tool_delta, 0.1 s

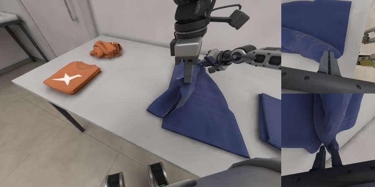R 361 340 542, -21 66 72, -78 -56 28, 14. L 146 204 248, 25 96 -12, -45 0 -89, 3. Base. Head -12 48. Camera 1188, 0 74 67, 100 0 0

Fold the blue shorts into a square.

R500499499500500500510 L505500504500500500499 B500500500
